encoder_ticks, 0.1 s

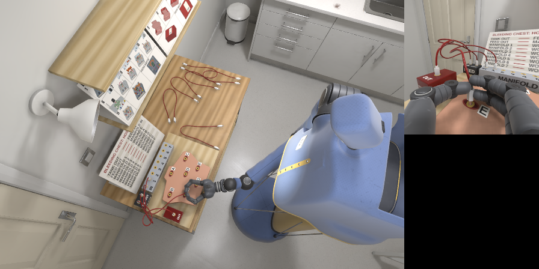R joints -4 10 -58 102 28 -8 93, 583 236 911, 86 50 -10, 50 -86 -3, 0, tips 0 -13 158, 15 5 160, -15 13 161. Torso joints 915. Base. Camera 389 439 2438, 14 -35 -93, -93 -37 0
2001,2167,1391,3213,2364,1957,3105,0,0,-13,158,15,5,160,-15,13,161,915,0,0,2048

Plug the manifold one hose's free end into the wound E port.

2004,2164,1392,3205,2363,1961,3108,0,0,-1,151,15,-4,155,-15,2,154,915,0,0,2048
